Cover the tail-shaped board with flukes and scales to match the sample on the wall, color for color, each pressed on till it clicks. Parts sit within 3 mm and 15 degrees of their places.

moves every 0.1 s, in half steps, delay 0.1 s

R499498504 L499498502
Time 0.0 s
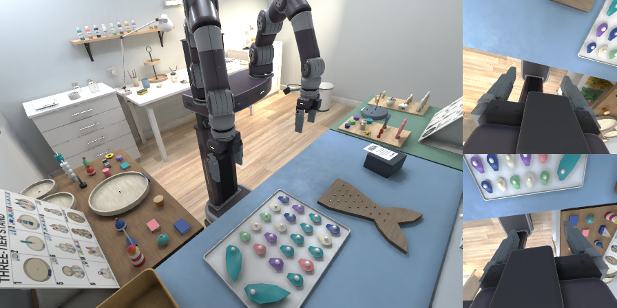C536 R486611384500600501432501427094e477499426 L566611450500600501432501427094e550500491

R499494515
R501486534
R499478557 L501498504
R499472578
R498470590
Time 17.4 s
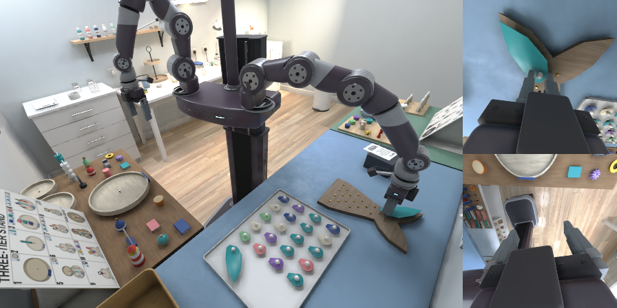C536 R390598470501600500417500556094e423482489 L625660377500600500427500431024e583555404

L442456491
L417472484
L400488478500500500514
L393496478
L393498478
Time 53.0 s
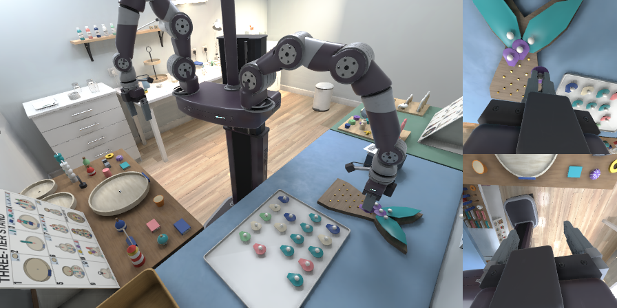C536 R390598470501600500417501556094e423482489 L605652376499600500430499429012e573538399

L529508514501504498500
L516508510
L504506506
hold
L500498500
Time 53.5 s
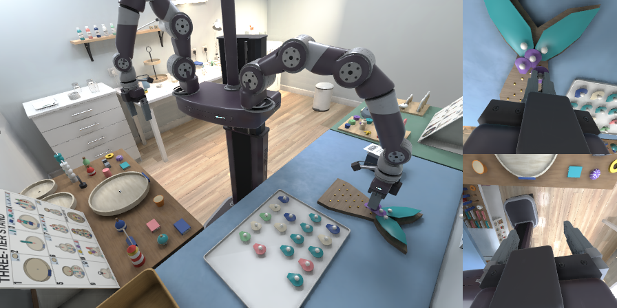C536 R390598470501600500417500556094e423482489 L610655379500600500428500430012e577541402

hold
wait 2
L497508501498502499500
L497516501
L499520502
L500520500
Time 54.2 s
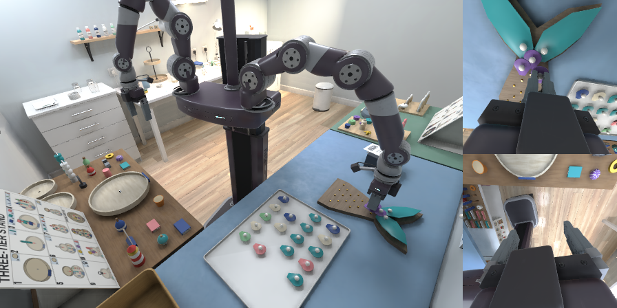C536 R390598470501600500417501556094e423482489 L611657378500600500428500431012e577543402

L498518499
L497516501
L497514501
L499514502
L497518501
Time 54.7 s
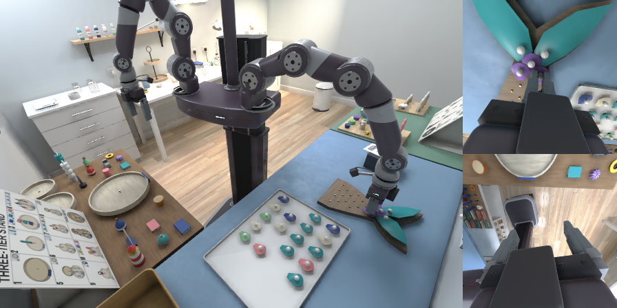C536 R390598470501600500417501556094e423482489 L611661378500600499428499431012e578547401

L497522501
L497522501
hold
hold
hold
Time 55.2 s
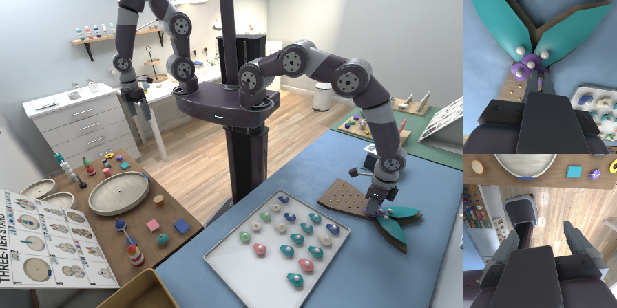C536 R390598471501600500417501556094e422482489 L611662378501600499428500431012e578549401

L497510501
L497502501502500501512
L497500501
hold
hold
L497494501
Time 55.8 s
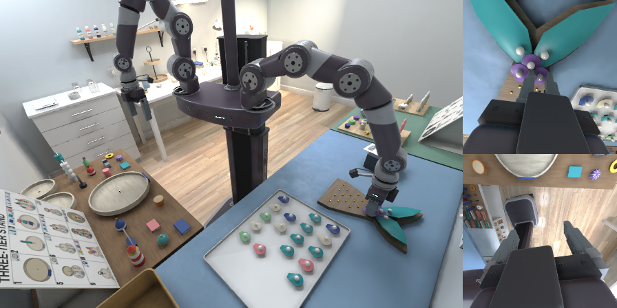C536 R390598470501600501417500556094e423482489 L611662378500600500428500431024e578548401

L499480502
L496464501500502500514
L479456495
L458458486
L436472478500502500500
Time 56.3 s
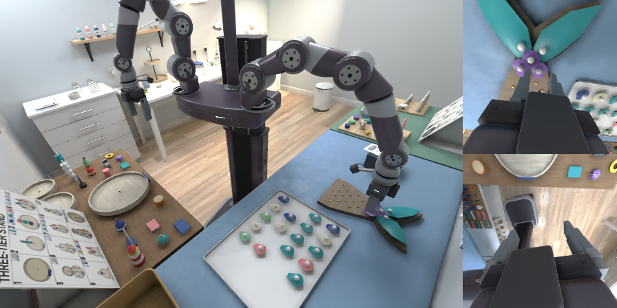C536 R390598470501600500417500556094e423482489 L609656378500600500427500432038e576542401

L419486472
L414494468501504503500
L415498471
L420502475499502502500
L428502475
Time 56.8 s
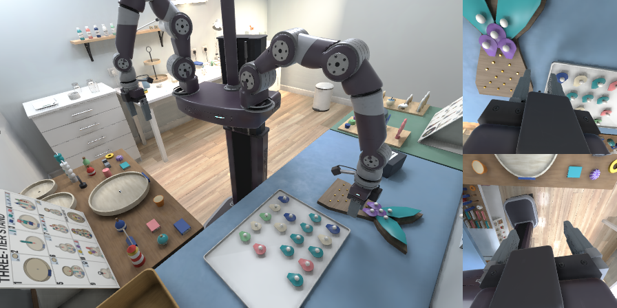C536 R390598470501600501417500556094e423482489 L589652371500600500425500433038e566534394

L441508482500502500500
L457512485
L471514492499502502500
L484514497499502502500
hold
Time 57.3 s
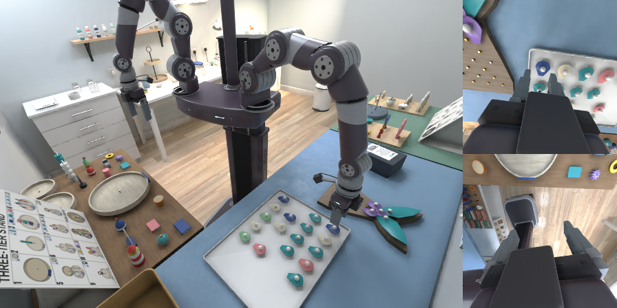C536 R390598470501600501417500556094e423482489 L575655366500600500424500434038e558534388

hold
L499498502
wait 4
L497498501
hold
hold
hold
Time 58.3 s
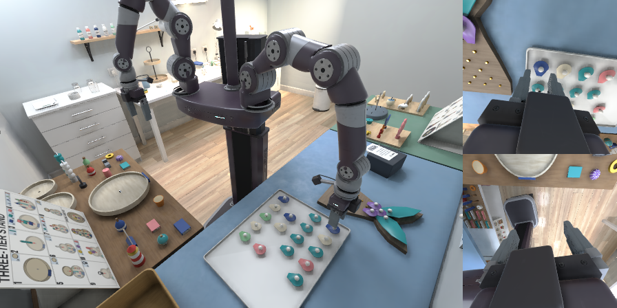C536 R390598470501600500417500556094e423482489 L574656365500600500424500435038e558535388

L496518501
L492538499
L494540500
L497528501
L499514502
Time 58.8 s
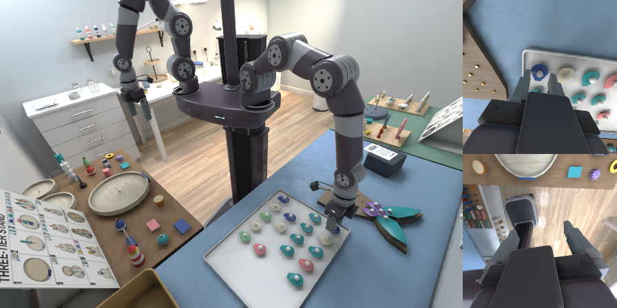C536 R390598470501600500417501556094e423482489 L573663365500600500424500435038e558541386

hold
hold
L499498502500502500462
hold
hold
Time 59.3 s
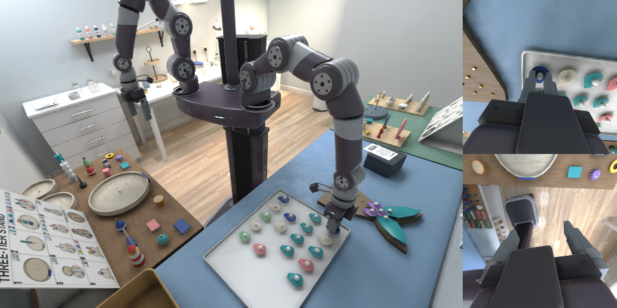C536 R390598470501600500417501556094e423482489 L573665365500600500424500435013e558543386

hold
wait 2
L497488501
L497470501
L506456506500498500500
L521446513
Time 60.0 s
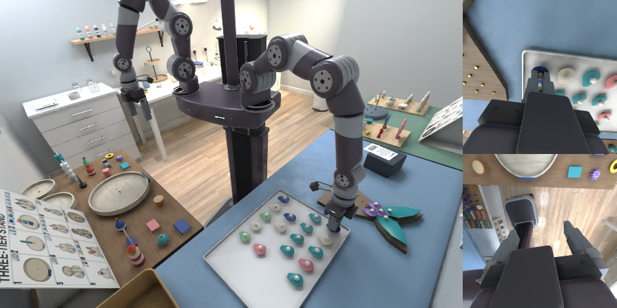C536 R390598470501600501417500556094e423482489 L573662365500600500424500436012e558540386

L540452524500498500500
L562468536500498500500
L576484543500498500500
L581494547
L579498546501496498500
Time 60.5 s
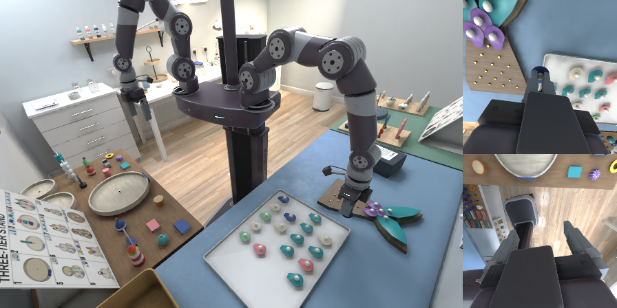C536 R390598470501600500417501556094e423482489 L586652372499600499425499434012e565533394

L572498542
L563500539
L555502532501498498500
L541506527
L533506520501498498500
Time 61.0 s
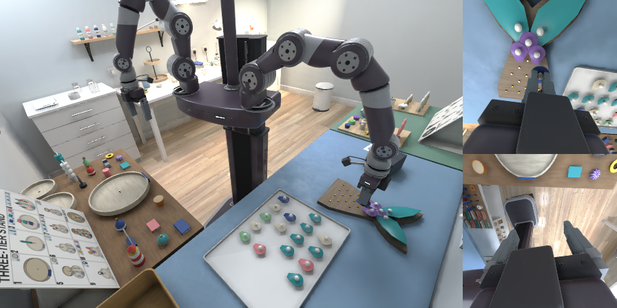C536 R390598470501600500417501556094e423482489 L605652383499600499426499432012e575536403

L523506514
L512506508500498500500
L503504503
L499500502
hold
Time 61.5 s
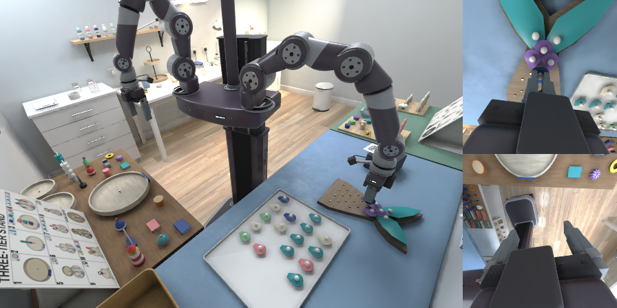C536 R390598470501600500417501556094e423482489 L610655386499600500427499431012e578539406

hold
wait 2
L497510501
L497522503501500498500
L497524503
L497520501
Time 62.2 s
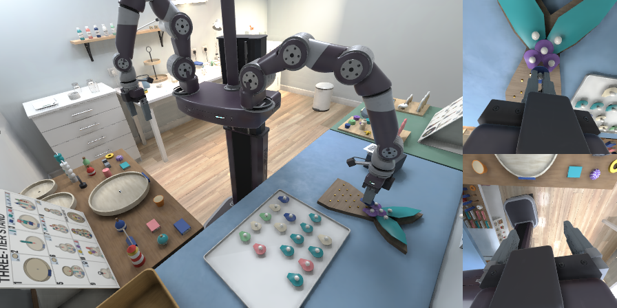C536 R390598470501600500417501556094e423482489 L610657386500600500427500431012e579541406

L497518501
L498516499
L498514499
L497516501
L497522501
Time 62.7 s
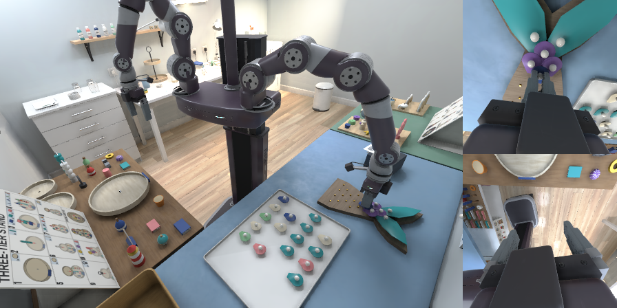C536 R390598470501600500417501556094e423482489 L610662386501600500427500431012e579545405

L497524501
L497524503
hold
hold
L497510503
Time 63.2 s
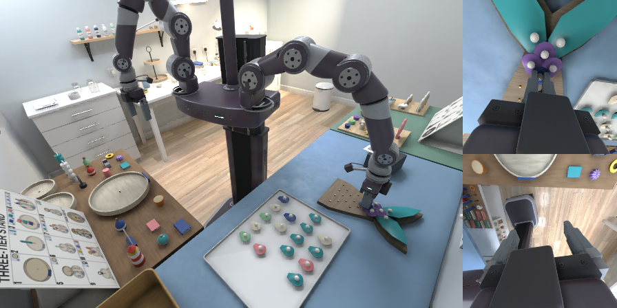C536 R390598471501600500417501556094e422482489 L610662386501600499427500431012e579546405

L497502503501500503512
hold
L497500501
hold
L497496501
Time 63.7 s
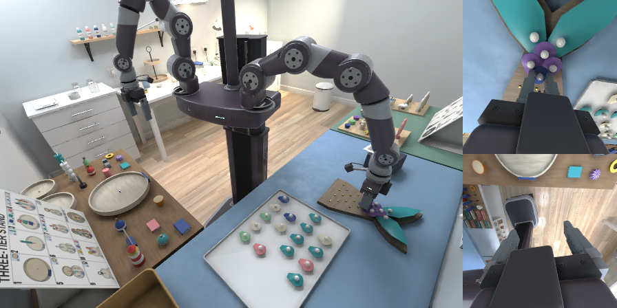C536 R390598470501600500417500556094e423482489 L610662386500600499427500431024e579546405

L497480501
L494460500
L471452498
L442456497500500500514
L415472494
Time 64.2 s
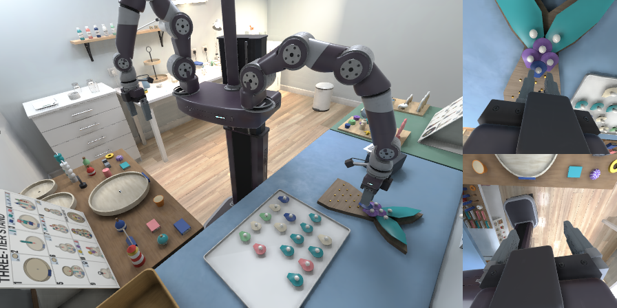C536 R390598470501600500417500556094e423482489 L608656386500600500427500431024e577539405

L398488490
L391496490
L391498490
L389500491
L389500491
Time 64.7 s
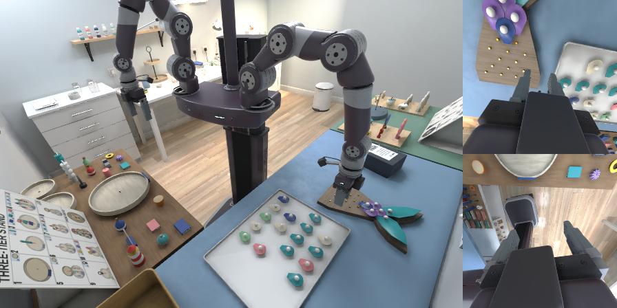C536 R390598470501600501417500556094e423482489 L582652383501600500427500431038e565529399

L389500491
L391500490e430492470
Re502504501 L398500490e423498484
Re498502499 L410502492e422504499
L426506494
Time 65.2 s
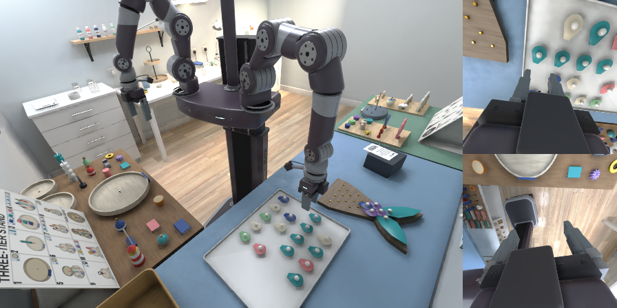C536 R390598470501600501417500556094e423483489 L553653381500600499427500431038e547527391

L442510495
L463514496
L482514496
L494508498
Le487508531
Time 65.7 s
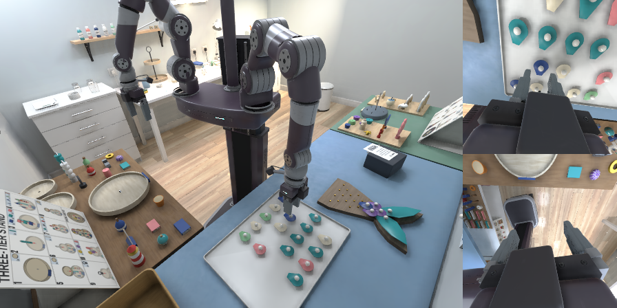C536 R390598470501600501417500556094e423482489 L539656380500600500427500431038e537529387

L500498500e489506532
Le490506530
Le493504521
Le495502515
Le495502515
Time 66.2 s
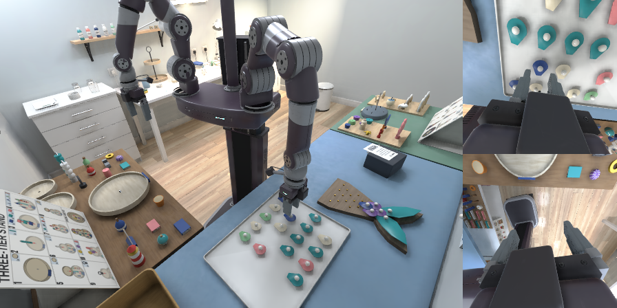C536 R390598470501600500417501556094e423482489 L539656380500600500427500431038e536530389

Le495502515
Le495502515
Le495502515
Le495502515
Le495502515
L499510502
L499530502
L497538501
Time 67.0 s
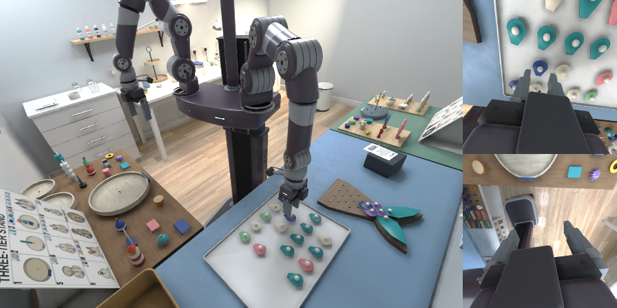C536 R390598470501600500417501556094e423482489 L539657380500600500427500431038e536531389

L497534501
L499522502500502500500
L499508502
hold
hold
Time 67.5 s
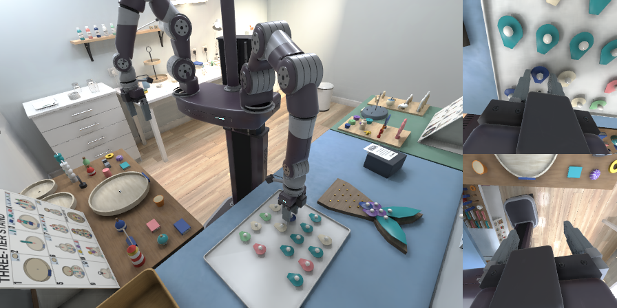C536 R390598470501600500417501556094e423482489 L539665380500600500427500432038e537538387

L500498500500500500462
hold
hold
hold
hold
hold
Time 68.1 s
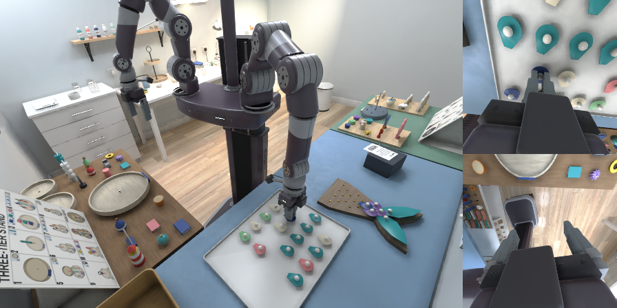C536 R390598470501600500417501556094e423482489 L539665380500600500427500432012e537538387

L501488503
L501470503
L511454504
L531446509
L557454513
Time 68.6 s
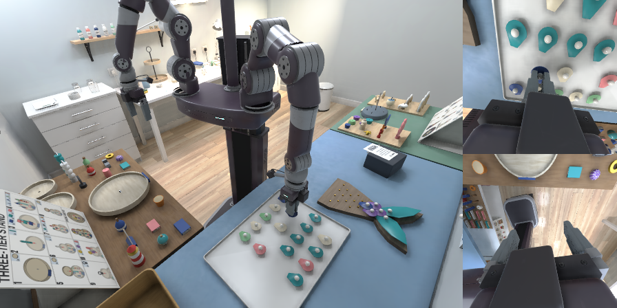C536 R390598470501600501417501556094e423482489 L541657380500600500427500432012e537533388

L585472519
L600488522
L605496521
L605500521501498498500
L604500523
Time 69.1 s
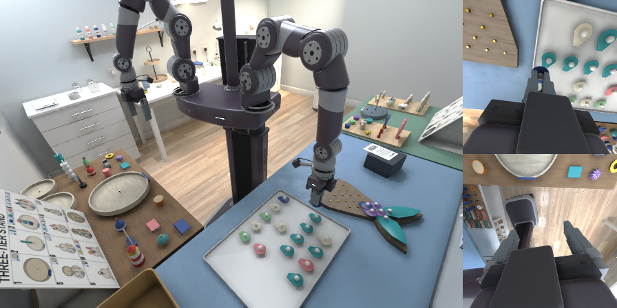C536 R390598470501600500417501556094e423482489 L565652384499600500427499432012e553527397

L604498523
L604498523
L600498522
L593498519
L583500518
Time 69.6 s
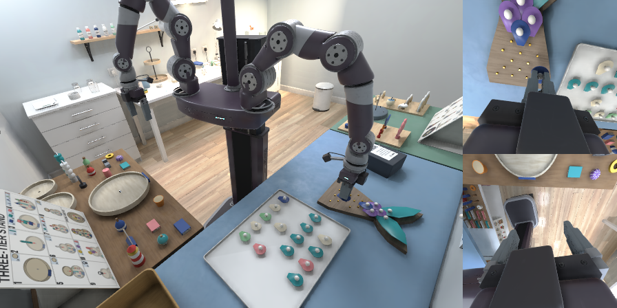C536 R390598470501600500417501556094e423482489 L592652390499600500427499431012e568531406

L571500516
L557502513
L543506511
L531508509
L518506504
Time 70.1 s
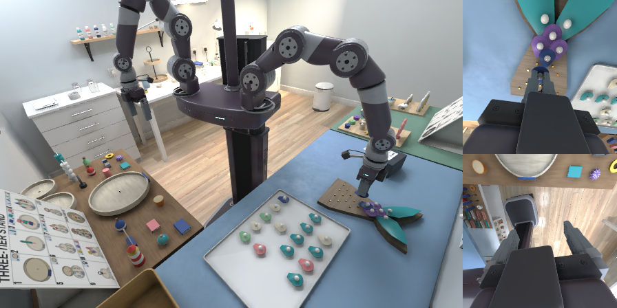C536 R390598470501600500417501556094e423482489 L608653393500600500427500431012e576537410

L506504502
hold
hold
hold
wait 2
L497510501
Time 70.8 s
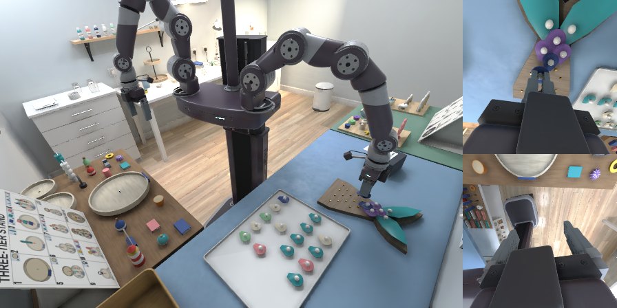C536 R390598470501600500417500556094e423482489 L610655393500600500427500431012e578539411

L495520502
L497522503
L497520501
L498518499
L498514499
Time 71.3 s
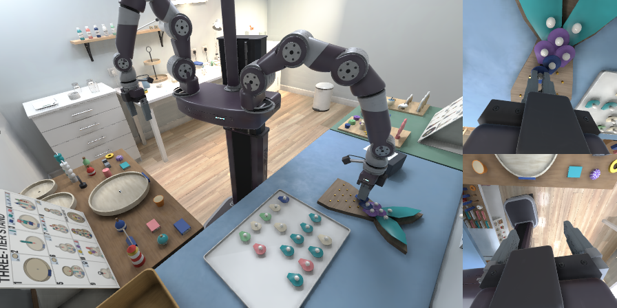C536 R390598470501600500417500556094e423482489 L610660393500600500427500431012e578543410

L499514502
L497514501
L497520501
L497524501
hold
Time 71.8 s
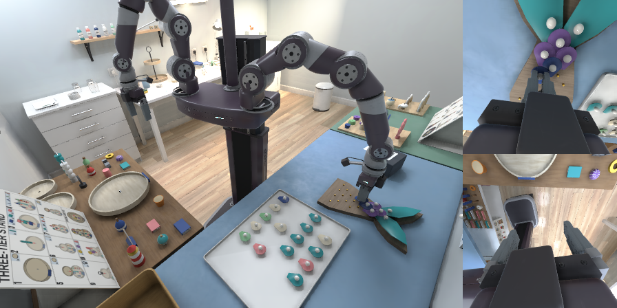C536 R390598471501600500417501556094e423482489 L610662393501600500427500431012e579545410

hold
hold
L497510501
L497502503501500503512
L495500502
L497498501
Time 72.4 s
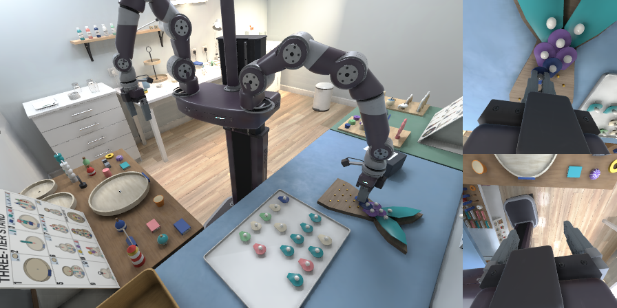C536 R390598470501600500417501556094e423483489 L610662393500600500427500431023e579545410

hold
L498494499
L498476499
L494458500500498500500
L470454502500496500500
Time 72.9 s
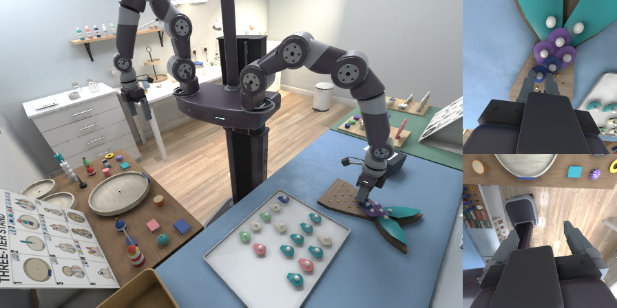C536 R390598470501600500417500556094e423482489 L610660393500600500427500431024e579544410

L440458503500494500514
L412472504500494500500
L395490504500494500500
L391498505500494500500
L390500506501494503500
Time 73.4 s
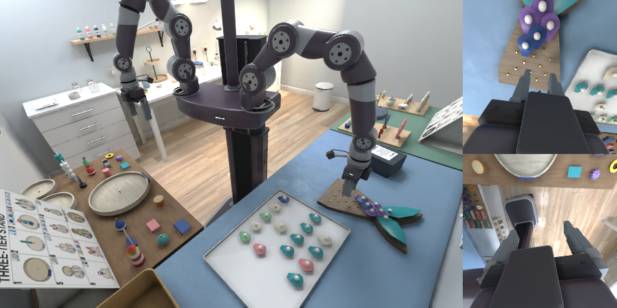C536 R390598470501600500417500556094e423482489 L592652394501600500431500428038e570531409

L389500510501494503500
L388500512499494502500
L387498514499494502500e442490484
Re502504501 L390498517500494500500e427494496
L400500521500494500500e432500494
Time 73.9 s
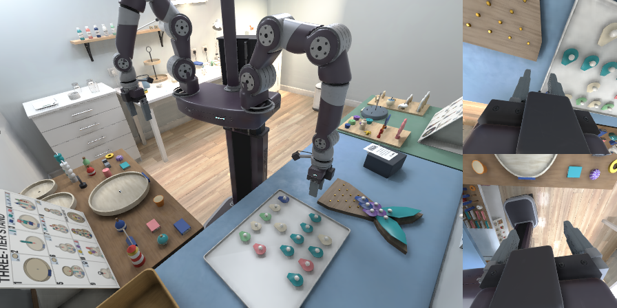C536 R390598470501600501417500556094e423483489 L562652397500600500435500424038e556526403

L411502518499496502500e440502490
L428508513499496502500
L445512513499496502500
L463514510499496502500
L479516505
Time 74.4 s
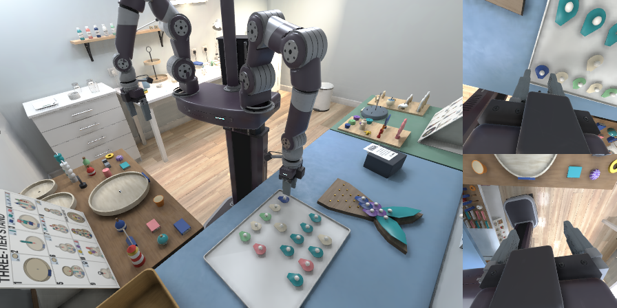C536 R390598470501600501417500556094e423482489 L541654401501600500439500421038e541527400

L492510504
hold
hold
hold
hold
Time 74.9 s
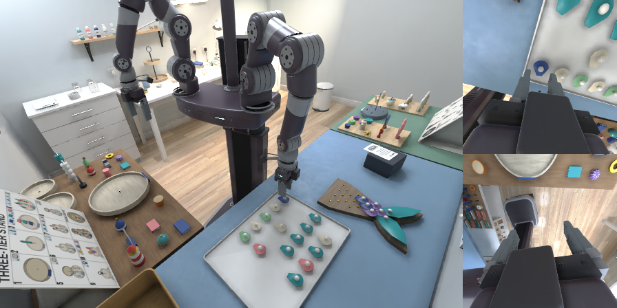C536 R390598470501600500417501556094e423482489 L538656402500600500440500420038e540529398

hold
hold
L501500498
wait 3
L498520499
L496540499
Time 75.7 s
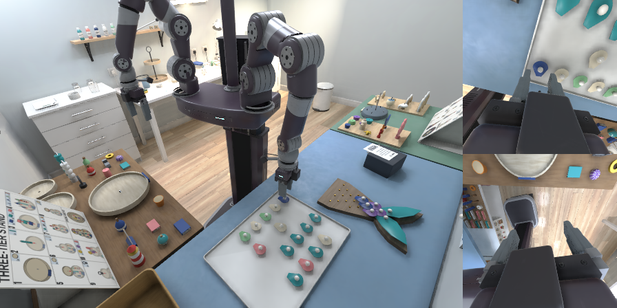C536 R390598470501600500417501556094e423482489 L538656402500600500440500420038e540529398

L498540499
L500530500500500500500
L499516502
hold
hold
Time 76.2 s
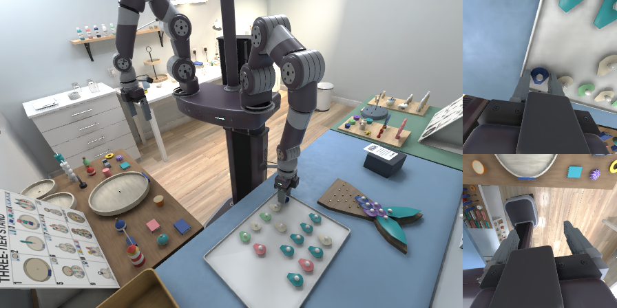C536 R390598470501600500417501556094e423482489 L538665401500600500440500420038e541538396

L500498500500500500462
L500498500
hold
hold
hold
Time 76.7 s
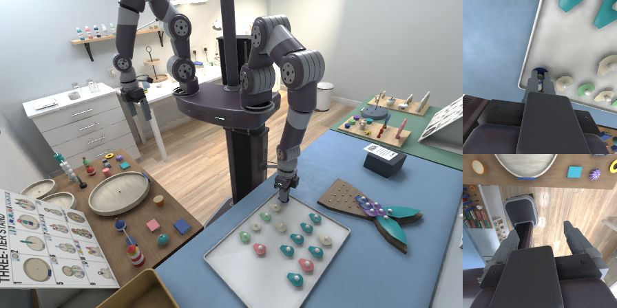C536 R390598470501600500417501556094e423482489 L538665401500600500440500420012e541538396

hold
L499490502
L500472500
L510456497500502500500
L526446492500504500500
L550454483500504500500
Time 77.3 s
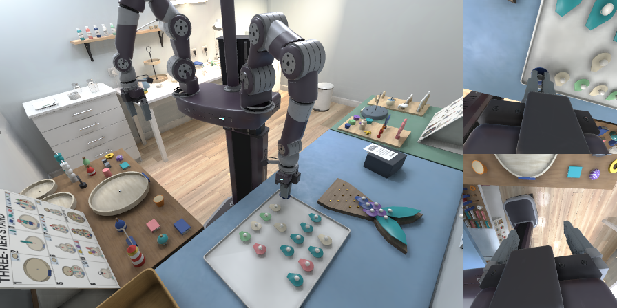C536 R390598470501600501417501556094e423482489 L539658401500600500439500421012e541533397

L574470477500504500500
L589486476502504501500
L596494474502506501500
L596498474500506500500
L597498476498504499500
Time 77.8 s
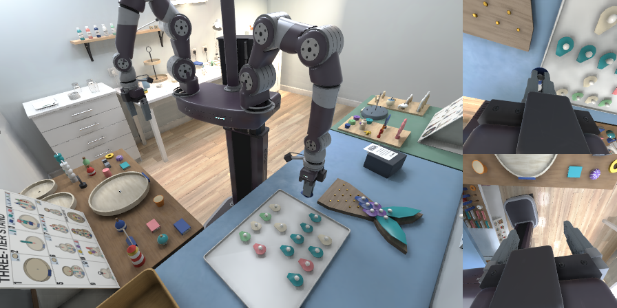C536 R390598470501600500417501556094e423482489 L561652394499600501435500424012e552526402

L598498481499504497500
L597498483499504497500
L594498484501506498500
L588498484501506498500
L579500487501504498500
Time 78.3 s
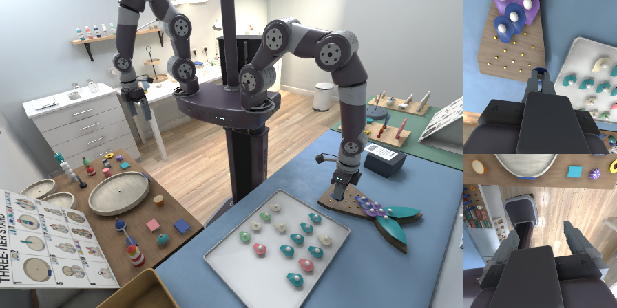C536 R390598470501600500417501556094e423482489 L586652389499600500431500427012e565531405

L566502491499504497500
L553502493499504497500
L540504495501504498500
L527506496500504500500
L515508499
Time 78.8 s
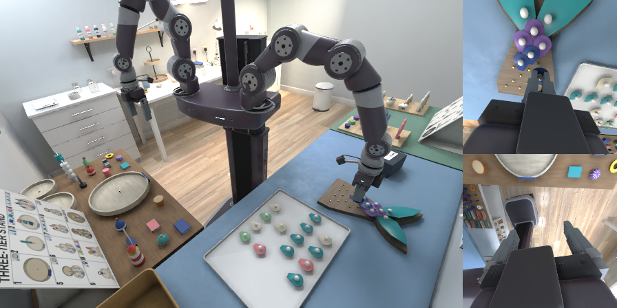C536 R390598470501600500417501556094e423482489 L602654386500600501429500430012e572537406

L506506500499502497500
hold
hold
hold
hold
hold
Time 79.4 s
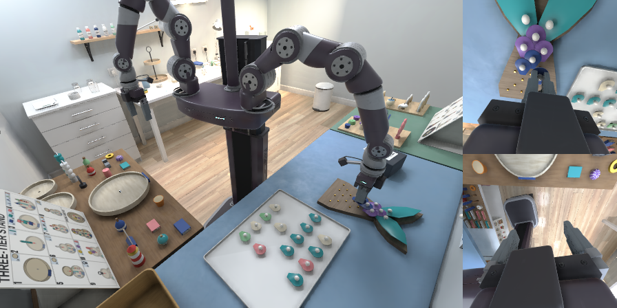C536 R390598470501600500417500556094e423482489 L603655386500600500428500431012e573538406

L497508501
L497518501
L500520500
L500520500
L497518501500500500500
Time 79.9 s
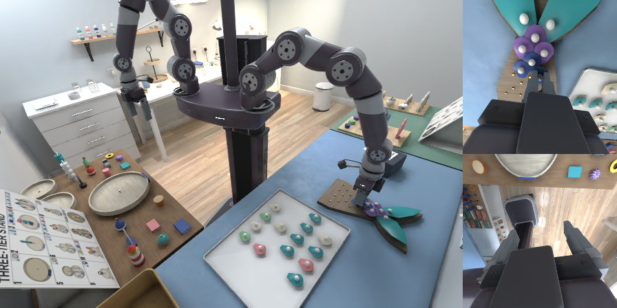C536 R390598470501600500417501556094e423482489 L603659386500600500428500431012e574541406

L497514501
L497514501
L497514501
L497518501
L497522501
